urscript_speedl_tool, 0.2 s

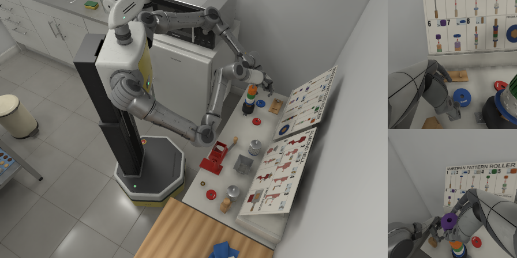R 330 975 1039, 22 72 66, 95 0 -32, 28, tips 13 16 134, 17 73 135, 7 48 68, -11 47 60. L 421 1206 1120, -12 86 -49, -98 -1 22, 37, tips 13 -14 127, 16 -87 129, 7 -47 80, -11 -43 71. Base. Camera 2064, -1 81 58, 100 1 0

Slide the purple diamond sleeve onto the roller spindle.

speedl(in_tool([-0.046, 0.001, 0.057, 0.00, 0.00, 0.00]), a=5) # right
rq_move(222) # right
set_thumb([0.000, 0.005, -0.005]) # right
set_index([0.000, 0.000, 0.000]) # right
set_middle([0.000, 0.000, 0.000]) # right
set_ring([0.000, 0.000, 0.000]) # right
speedl(in_tool([0.000, -0.002, 0.000, 0.00, 0.00, 0.00]), a=5) # left
rq_move(164) # left
set_thumb([0.000, 0.000, 0.000]) # left
set_index([0.000, 0.000, 0.000]) # left
set_middle([0.000, 0.000, 0.000]) # left
set_ring([0.000, 0.000, 0.000]) # left
set_base([0.000, 0.000, 0.00])
